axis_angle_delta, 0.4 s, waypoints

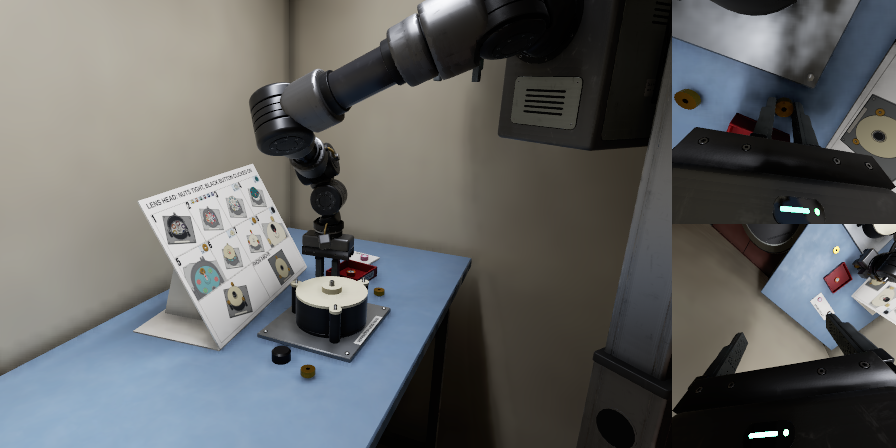R 456 -22 488, 0 0 -100, 0 100 0, 110. L 459 318 16, 0 0 -100, 73 69 0, 23. Base. Camera -455 808 479, 84 -47 -29, -48 -88 2

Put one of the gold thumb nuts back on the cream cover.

right rotation: 0.50 -0.40 0.77 0.1
left position: -2.6 3.6 5.0; rotation: 0.00 -0.01 1.00 22.8; gripper: 0.0
base: 0.0 0.0 -0.1
